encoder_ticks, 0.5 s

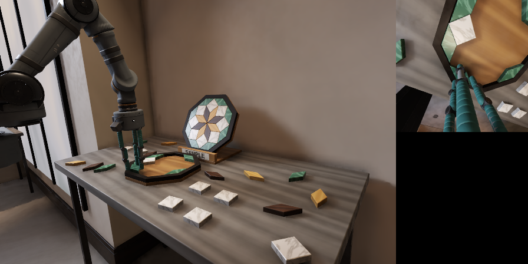R joints 47 -44 32 129 -6 22 -83, 461 -127 47, 0 0 -100, 96 -27 0, 41. Torso joints 768. Base. Camera 76 -834 317, 70 68 -21, 69 -72 -6
2578,1548,2412,3512,1985,2302,1104,41,768,0,0,2048

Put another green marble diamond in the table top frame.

2579,1546,2425,3513,1990,2283,1109,38,768,0,0,2048
